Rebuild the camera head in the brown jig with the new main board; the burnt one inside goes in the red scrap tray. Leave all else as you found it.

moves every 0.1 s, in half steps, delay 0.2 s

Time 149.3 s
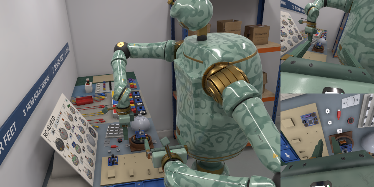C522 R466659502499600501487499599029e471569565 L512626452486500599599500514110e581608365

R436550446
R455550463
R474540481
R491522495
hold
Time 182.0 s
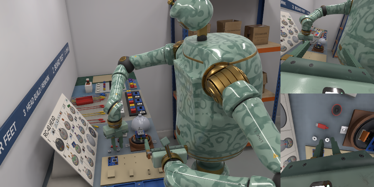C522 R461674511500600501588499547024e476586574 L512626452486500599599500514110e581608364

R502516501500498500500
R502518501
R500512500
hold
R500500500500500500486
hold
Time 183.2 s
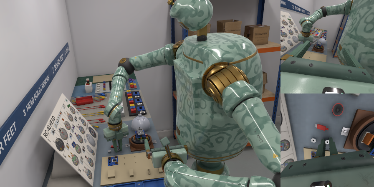C522 R461677511500600502588499548014e476588573 L512626452486500599599500514110e581608364

R526440506500460500500
R540438511500436500500
R551444513501418498500
R557452515501410498500
R557458515501408498500
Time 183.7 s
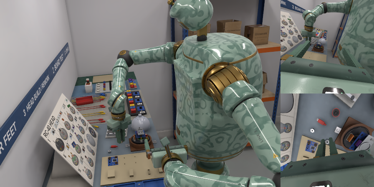C522 R470662513499600501554500584014e475576578 L512626452486500599599500514110e581608364

R557466515501406498500
R557472515501406498500
R557478515501406498500
R554484513501410498500
R542500511500430500500
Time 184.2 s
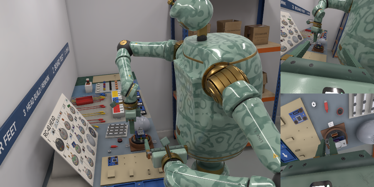C522 R483654517499600500482499598014e476564580 L512626452486500599599500514110e581608365

R529512508500452500500
R515512504500476500500
hold
hold
R502500501500500500500
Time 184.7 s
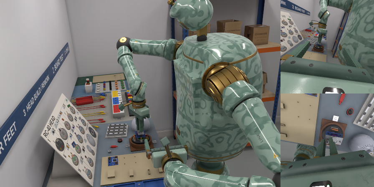C522 R490656519499600500446499584014e476562579 L512626452486500599599500514110e581608364

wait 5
R501500498
R501502498
R500504500
R500506500
R500506500
R500504500
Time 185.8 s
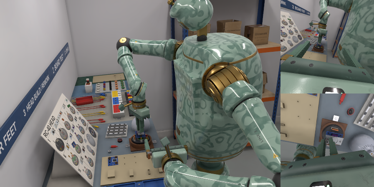C522 R490656519499600500446499584014e476563579 L512626452486500599599500514110e581608364

hold
R502500501
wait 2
R500502500
R502504501
R502506501
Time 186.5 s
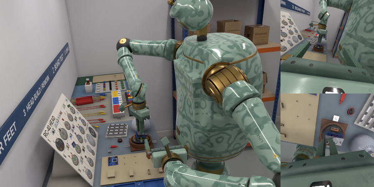C522 R490657519499600500446499584014e476564579 L512626452486500599599500514110e581608364

R502504501500508500500
R500504500500548500500
R500502500500592500500
R500502500500616500500
R500502500498624499500
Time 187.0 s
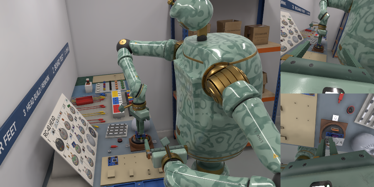C522 R490658519498600501466499594014e476567580 L512626452486500599599500514110e581608364

R500502500500624500500
R502502501500622500500
R502502501500622500500
R502502501499622502500
R503502500500624500500
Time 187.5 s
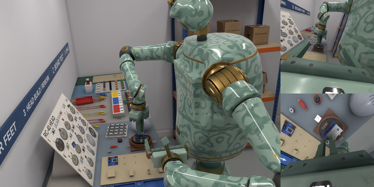C522 R490658519500600502567499574014e479579585 L512626452486500599599500514110e581608364

R503502500500622500500
R502502501500622500500
R500502500499622502500
R501504498499622502500
R501504498500622500500
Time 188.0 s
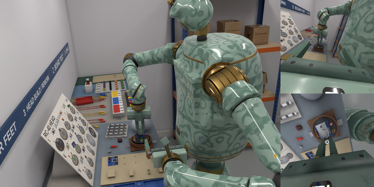C522 R490658519501600502597499475014e484589589 L512626452486500599599500514110e581608364

R501504498500622500500
R501504498500622500500
R501504498500622500500
R501504498500622500500e516528505
R501502498500622500500e507512503
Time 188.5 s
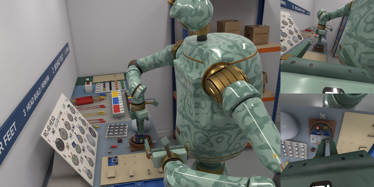C522 R490658518502600501522500402014e489599591 L512626452486500599599500514110e581608364

R501502498500622500500e503504503
R501502498500622500500e503504503
R501502498500620500500e502504501
R501502498500620500500e504506501
R500500500500614500500
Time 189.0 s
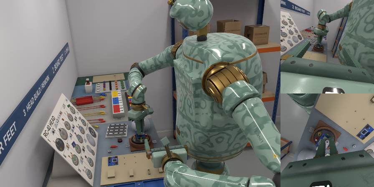C522 R490658518501600499423500436014e490601591 L512626452486500599599500514110e581608364

R500500500500574500500
R501500498500528500500
R501500498500504500500
hold
R500500500500500500510
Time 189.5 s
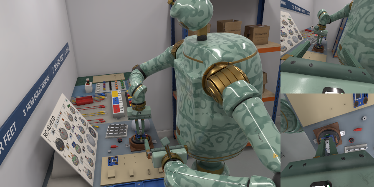C522 R490658518500600499400500495014e492604591 L512626452486500599599500514110e581608365

R500500500500500500508
R500500500500496500500
R500498500500460500500
R502498501500414500500
R500496500498386499500
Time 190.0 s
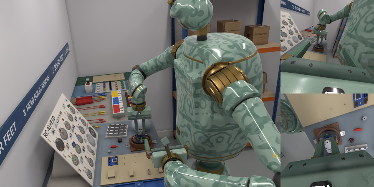C522 R490658518500600499400500492022e491603591 L512626452486500599599500514110e581608365

R500498500498380499500
R502498501500378500500e475456495
R502500501500378500500
R502498501500378500500
R500498500500378500500
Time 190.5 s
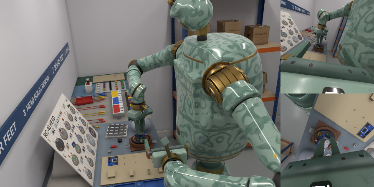C522 R490658518502600500464500407022e486593591 L512626452486500599599500514110e581608364

R502498501500378500500
R500500500500378500500
R500500500500378500500
R500498500500380500500e483454483
R502498501500380500500
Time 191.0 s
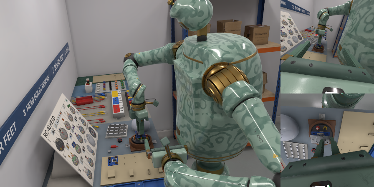C522 R490658519501600501558500419022e481583587 L512626452486500599599500514110e581608364

R500498500501378498500
R499500502501378498500
R497500500500378500500
R500500500498378499500
R500498500501378498500
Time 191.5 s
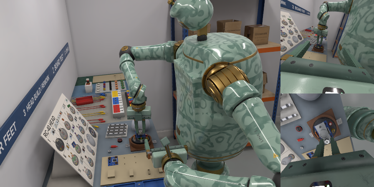C522 R490658519500600502597500524022e477572582 L512626452486500599599500514110e581608365

R500498500500378500500
R500498500500380500500e491450467
R500500500501380498500e493466477
R500498500501378498500e498486493
R500498500500378500500e502502504
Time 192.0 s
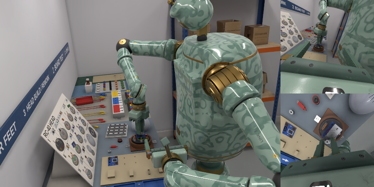C522 R489658519499600501534499594022e475561576 L512626452486500599599500514110e581608365

R500500500500382500500e501502506
R501500498500418500500
R501500498500464500500
R500498500500492500500
hold
